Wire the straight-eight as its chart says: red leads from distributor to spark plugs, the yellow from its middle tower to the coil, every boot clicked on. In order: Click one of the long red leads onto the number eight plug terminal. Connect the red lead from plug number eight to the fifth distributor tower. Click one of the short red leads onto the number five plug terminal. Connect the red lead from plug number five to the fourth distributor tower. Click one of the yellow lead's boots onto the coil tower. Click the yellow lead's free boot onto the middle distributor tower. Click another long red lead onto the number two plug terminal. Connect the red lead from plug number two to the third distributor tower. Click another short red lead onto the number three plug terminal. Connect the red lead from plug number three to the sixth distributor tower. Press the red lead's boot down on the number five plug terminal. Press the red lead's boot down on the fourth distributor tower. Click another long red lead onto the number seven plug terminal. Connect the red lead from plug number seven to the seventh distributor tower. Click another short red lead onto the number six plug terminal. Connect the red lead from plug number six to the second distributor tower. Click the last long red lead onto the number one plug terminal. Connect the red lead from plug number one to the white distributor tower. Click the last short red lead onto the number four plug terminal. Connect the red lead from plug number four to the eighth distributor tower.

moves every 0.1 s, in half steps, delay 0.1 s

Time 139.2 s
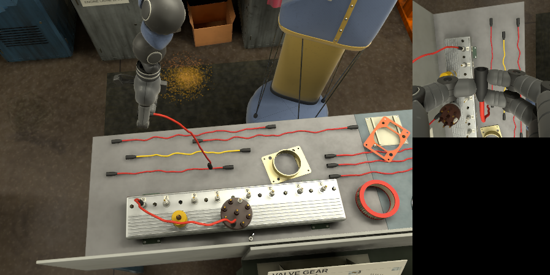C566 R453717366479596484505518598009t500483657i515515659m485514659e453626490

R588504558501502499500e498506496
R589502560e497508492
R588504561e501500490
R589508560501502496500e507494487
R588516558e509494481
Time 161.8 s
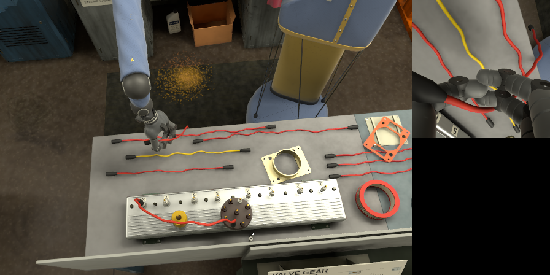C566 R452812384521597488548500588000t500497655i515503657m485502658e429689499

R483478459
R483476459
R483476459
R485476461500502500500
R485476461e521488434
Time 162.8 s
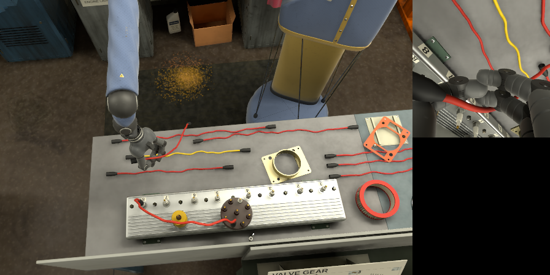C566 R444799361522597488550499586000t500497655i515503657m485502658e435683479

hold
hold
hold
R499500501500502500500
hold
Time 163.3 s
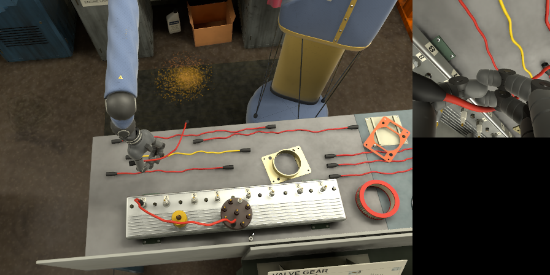C566 R443798359522597488550499586000t500497655i515503657m485502658e435682477

R499500504
hold
hold
hold
hold
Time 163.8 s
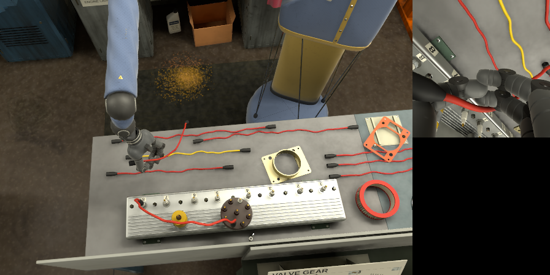C566 R443798359521597488551499586000t500497655i515503657m485502658e435682477

hold
hold
hold
hold
hold
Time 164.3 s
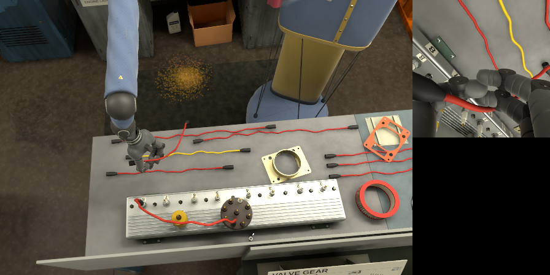C566 R443798359521597488551499586000t500497655i515503657m485502658e435682477

hold
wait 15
R487506499
R473510494500498500500
R459516488500496503500
R447522486502496504500
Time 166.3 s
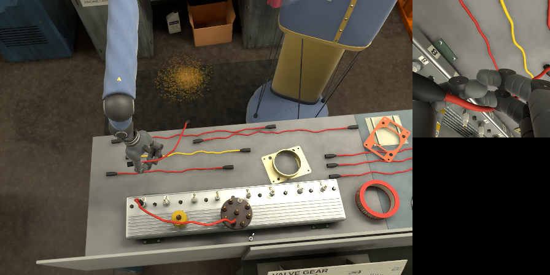C566 R440799358522597488550499586000t500497655i515503657m485502658e436683476

R442524486502498504500
R443522485502496504500
R444524486500494506500t500516488i500487492m500484490
R446528487500494506500
R447532489500492506500t500518487i500486491m500483489
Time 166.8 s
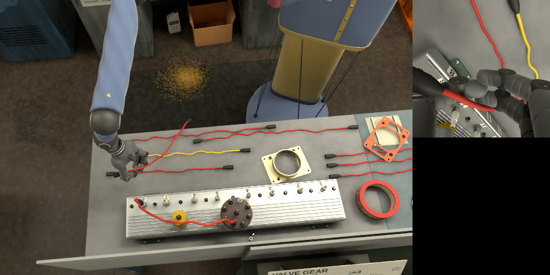C566 R425806353519598491546499589000t500497655i515503657m485502658e440686465

R453536491499490507500e536548430
R456542494500488508500
R453546497500488508500
R456544494500486508500e545560424
R459544497500484508500e545566424
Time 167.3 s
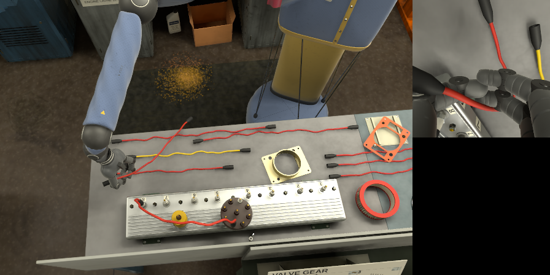C566 R411816350514599493537501593000t500497655i515503657m485502658e446693453

R466540498500480508500
R473532499499472507500
R483526503497464509500e538548445
R492520506497458509500e534548455
R497518509499456507500e534540455
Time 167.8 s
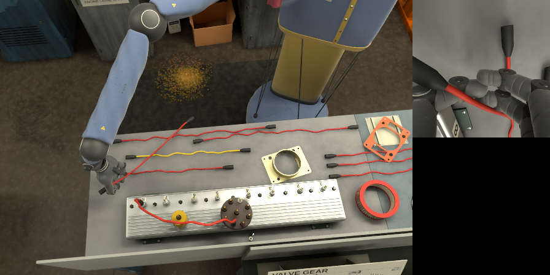C566 R402826348509600496513503599000t500497655i515503657m485502658e451702444

R500516506497452506500e531538455
R499514507499450504500e535536454
R499516510500452506500e534530458
R500514506500452506500e537534458
R499512507499452504500e533532457
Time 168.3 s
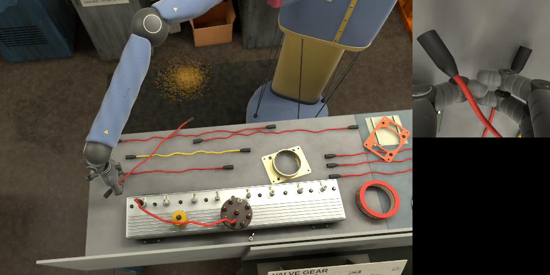C566 R401831349504600498467503594000t500497655i515503657m485502658e452705443

R499516507502452504500e536532457
R499514507502454504500e538536456
R500512506500460503500e534536458
R500504506500472503500e531526458
R503508508501486501500
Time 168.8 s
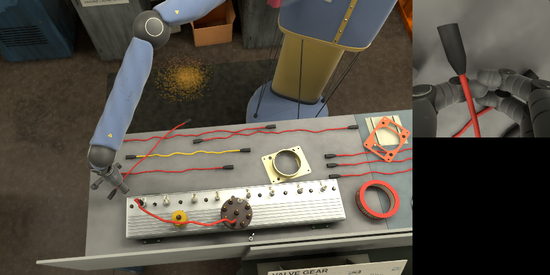C566 R401833349501600500432501574000t500497655i515503657m485502658e454706441

R502504507500496500500
hold
hold
hold
hold
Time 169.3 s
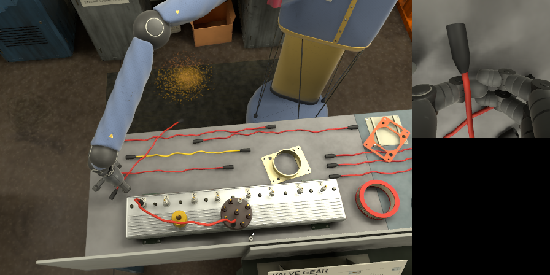C566 R401834349500600500425500566000t500497655i515503657m485502658e454707441

hold
hold
hold
hold
R502502507
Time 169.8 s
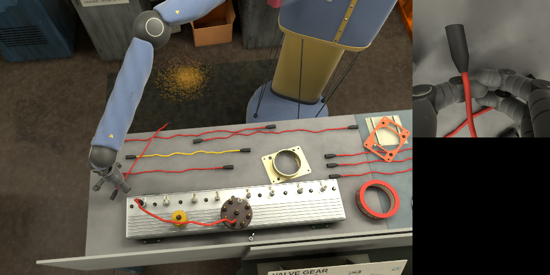C566 R401834349500600500425500566000t500497655i515503657m485502658e454707441

hold
hold
hold
hold
hold
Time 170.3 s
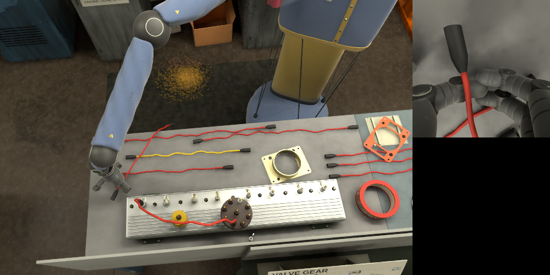C566 R401834349500600500425500567000t500497655i515503657m485502658e454707441

hold
hold
hold
hold
hold
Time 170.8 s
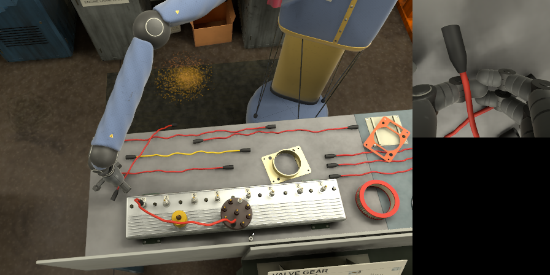C566 R401834349500600500425500567000t500497655i515503657m485502658e454707441

hold
hold
hold
hold
hold
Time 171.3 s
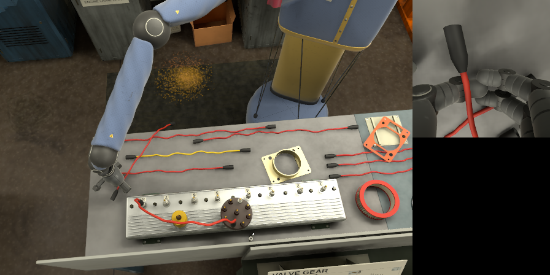C566 R401834349500600500425500567000t500497655i515503657m485502658e454707441

hold
hold
hold
hold
hold
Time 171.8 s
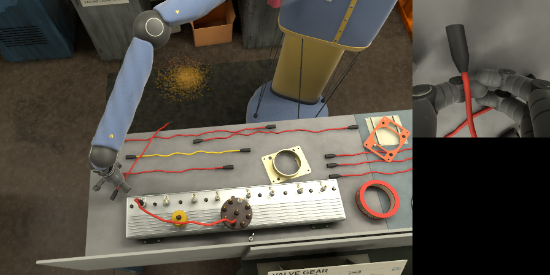C566 R401834349500600500425500567000t500497655i515503657m485502658e454707441

hold
hold
hold
hold
hold
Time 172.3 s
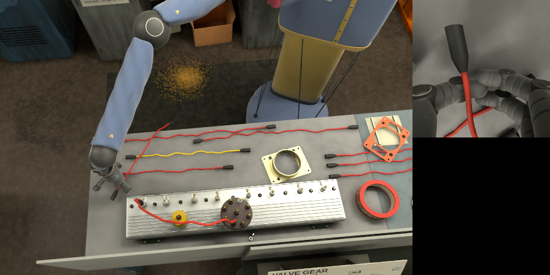C566 R401834349500600500425500567000t500497655i515503657m485502658e454707441

hold
hold
hold
hold
hold
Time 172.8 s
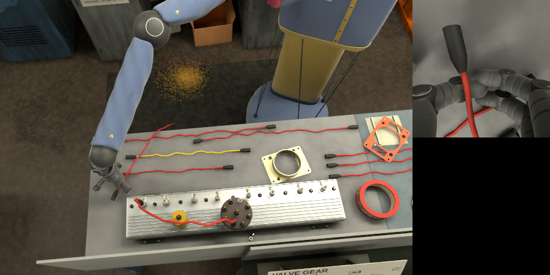C566 R401834349500600500425500567000t500497655i515503657m485502658e454707441

hold
hold
hold
hold
R493498507t500517488m500483490
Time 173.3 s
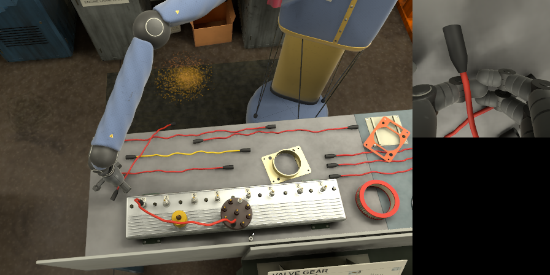C566 R401834349500600500425500567000t500497655i515503657m485502658e454707441

R487494505500498500500t500508495i500497499m500495498
R483494503500496500500t500485509i500519510m500519510
R482494502t500462515i500531513m500531512
R480492503500498500500t500466513i500528510
R483492503500496500500t500465505i500525506m500527505
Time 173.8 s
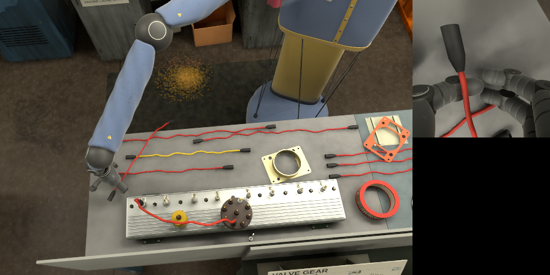C566 R398833348500600500424500565000t500492660i515511663m485509663e456708438

R485494505t500477499m500516502
R486494506500498500500t500493499i500509502
Rt500504500
Rt500507501
hold
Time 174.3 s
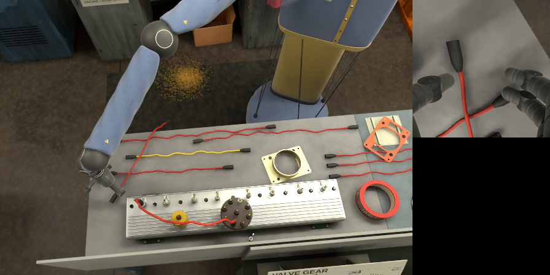C566 R393831347501600500422500563069t500450669i515542672m485542672e460710433

hold
hold
hold
hold
hold
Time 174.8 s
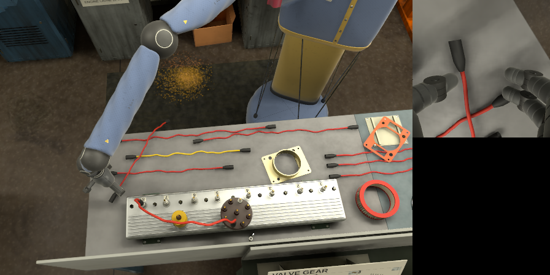C566 R393831347500600500422500563064t500456671i515542672m485542672e460710434

hold
hold
hold
hold
hold
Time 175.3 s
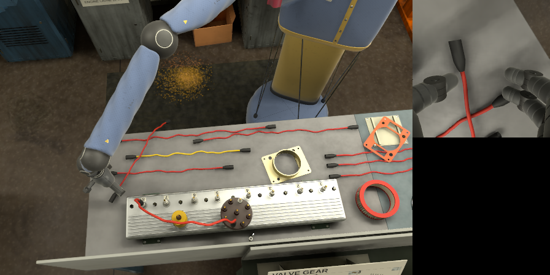C566 R393831347500600500422500563064t500456671i515542672m485542672e460710434

hold
hold
hold
hold
hold
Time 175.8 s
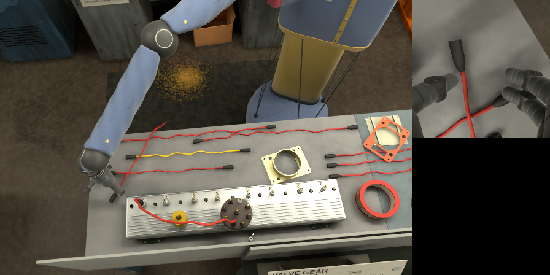C566 R393831347500600500422500563064t500456671i515542672m485542672e460710434

R504502504499498501500t500504496i500494490m500493490
R507502493497496503500t500512489i500488488m500488488
R510502487497496503500t500512489i500489490m500488490
R509502484494496503500t500508492i500490496m500490496
R508502486494496503500t500503497
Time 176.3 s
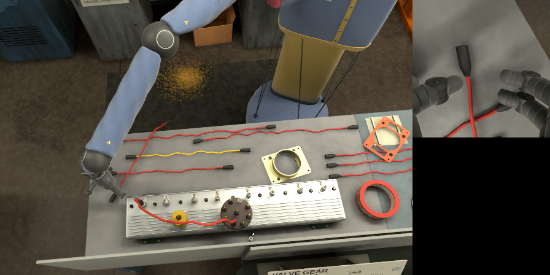C566 R394831343499600498421500561043t500466662i515532661m485532661e461710432

R507502487494496503500t500502499i500494500m500495500
R510500487494496503500t500502500m500497500
R508500491496496504500t500505500i500498500m500498500
R504502498i500499499
R503502506t500506498i500497498m500497498
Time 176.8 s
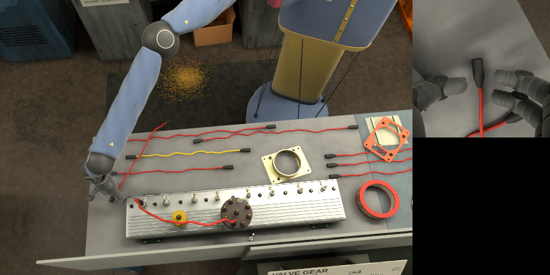C566 R395830337495600494418500557030t500471659i515524661m485524660e461709432

Rt500509496i500493497m500494497
Rt500509496i500493497m500493497
Rt500498501i500502501m500502501
Rt500494503
R502506510t500499503i500499502m500499502
